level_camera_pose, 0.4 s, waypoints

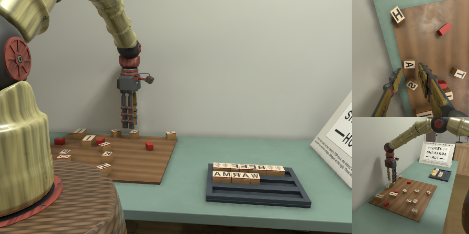R -172 312 1164, -1 100 -1, -26 -1 -97, 44. Base. Camera 386, 0 25 97, 100 0 0
R457578541499600499474499403044 B500500500

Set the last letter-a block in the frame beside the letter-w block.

R457586541499600499474499403044
